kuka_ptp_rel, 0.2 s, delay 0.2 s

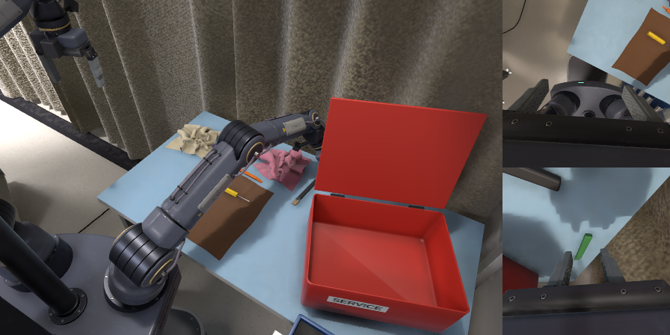R joints 25 57 -16 43 -43 55 -102, 572 -667 71, 1 -61 -79, 100 -2 2, 41. L joints -52 22 -13 57 -12 114 35, 374 48 450, 0 0 -100, 0 -100 0, 110. Torso joints 518. Base. Camera -248 -506 868, 69 13 -72, 18 -98 0

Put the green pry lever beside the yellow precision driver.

R: PTP_REL {A1 1.58, A2 1.24, A3 0.80, A4 -2.59, A5 0.59, A6 0.14, A7 -2.19}
